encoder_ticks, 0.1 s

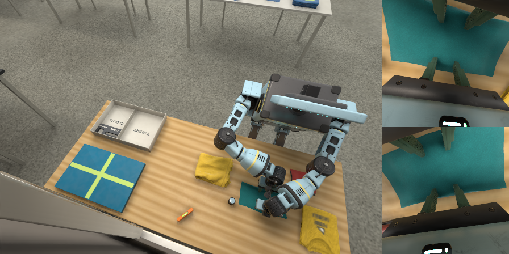R joints 129 17 -101 97 87 -78 80, 523 -29 19, 13 1 -99, -1 -100 -2, 40. L joints 122 -11 -91 32 95 -95 -137, 614 -28 18, -15 1 -99, 0 100 1, 39. Torso joints 311. Base. Camera 908 -321 1136, -51 -19 -84, -32 95 -2
3520,2246,900,3148,3043,1159,2961,40,3431,1920,1008,2411,3135,972,489,39,311,0,0,2048

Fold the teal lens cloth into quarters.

3514,2245,897,3147,3036,1163,2962,40,3427,1918,1008,2405,3132,976,486,39,311,0,0,2048
